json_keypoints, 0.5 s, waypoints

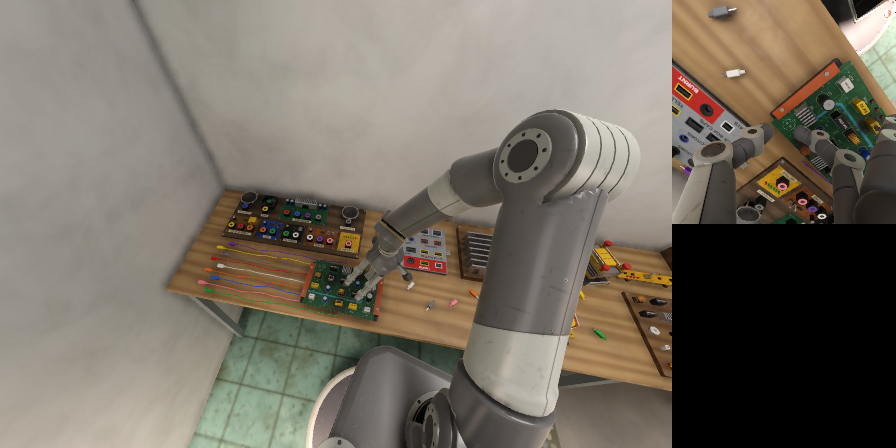R 433 223 107, 5 -2 -100, -85 53 -5, 27, tips 0 -26 176, 30 124 157, 0 24 178, -30 124 157. Base. Head 26 53. Camera 6 189 930, 53 26 -80, 44 -90 0
{"arm": {"points": [427.3, 224.7, 226.7, 452.8, 210.2, 108.0, 413.1, 235.0, 105.7], "thumb": [0.0, -26.2, 175.9], "index": [30.3, 124.4, 157.3], "middle": [0.0, 24.0, 177.5], "ring": [-30.3, 124.3, 157.1]}, "base": [0.0, 0.0, 0.000], "head": [0.457, 0.934]}

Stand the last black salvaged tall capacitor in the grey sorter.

{"arm": {"points": [353.8, 235.5, 190.8, 378.8, 220.1, 72.0, 339.0, 245.5, 69.8], "thumb": [0.0, -26.1, 175.5], "index": [30.3, 124.6, 157.2], "middle": [0.0, 24.2, 177.3], "ring": [-30.3, 124.3, 157.2]}, "base": [-0.1, 0.0, 0.000], "head": [0.454, 0.934]}
